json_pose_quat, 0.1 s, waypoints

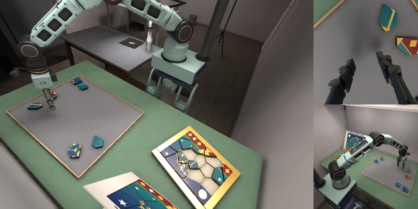R 596 -338 72, 10 -7 -99, -38 -93 3, 50. Base. Camera 754 327 628, -62 -33 -71, -56 82 11
{"arm": {"position": [0.596, -0.338, 0.072], "rotation": [0.026, 0.980, -0.190, 0.057], "gripper": 0.050}, "base": [0.000, 0.000, 0.000]}

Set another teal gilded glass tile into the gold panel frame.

{"arm": {"position": [0.617, -0.388, 0.066], "rotation": [0.026, 0.965, -0.250, 0.070]}, "base": [0.001, 0.001, -0.001]}
